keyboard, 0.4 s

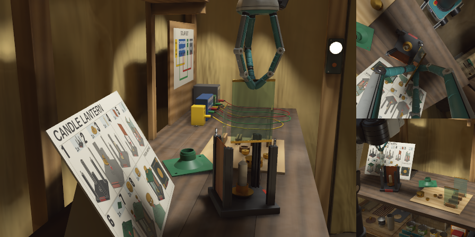R 161 99 782, 0 100 0, 12 0 -99, 0, tips 0 -7 199, 4 3 198, -4 3 199. Camera 402, 0 22 98, 100 0 0

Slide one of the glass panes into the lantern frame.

> f1 w1 z29 index 1 0 1
